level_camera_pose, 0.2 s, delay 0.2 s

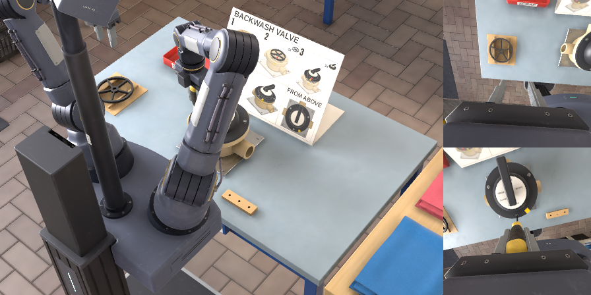R -137 1288 1397, 0 100 0, 65 0 -76, 29. L -408 1232 1617, 0 100 0, 76 0 -65, 46. Base. Camera 1540, -4 73 68, 100 5 0
R466822599500600500565500424029 L398808654500600500576500435046 B500500500

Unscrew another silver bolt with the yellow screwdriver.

R467822599501600499599499512000
